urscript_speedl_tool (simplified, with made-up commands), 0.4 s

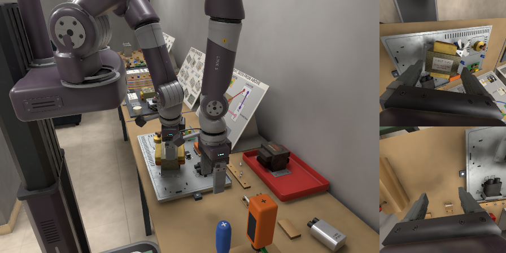R 49 457 587, -1 100 0, -32 -1 95, 75. L -76 449 769, -7 92 39, -3 -40 92, 94. Base. Camera 568, -1 45 89, 100 3 0

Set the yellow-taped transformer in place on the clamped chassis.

right: speedl(in_tool([0.000, 0.000, 0.000, 0.00, 0.00, 0.00]), a=5)
right: rq_move(52)
left: speedl(in_tool([0.004, -0.004, 0.072, 0.01, -0.01, 0.02]), a=5)
left: rq_move(0)
set_base([0.001, 0.000, 0.000])
